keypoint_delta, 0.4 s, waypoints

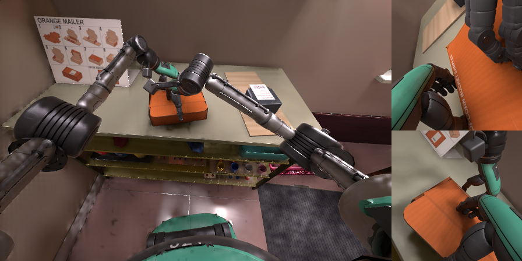R -73 336 372, -10 99 5, -44 -9 89, 96, tips 15 -13 123, 21 100 125, 4 102 125, -13 101 122, -28 99 105. L -109 375 536, -8 98 17, -95 -3 -31, 49, tips 12 -15 124, 21 -79 125, 4 -79 126, -13 -80 122, -27 -82 110. Base. Head -7 44. Camera 440, 1 79 61, 100 -2 0

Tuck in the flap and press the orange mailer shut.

R513536478467510565486470528t496531505i500499500m500498501r500499500l499502499 L503501498495500498504500500t507500501i502500501m500500500r500500500l501499500 B500500500
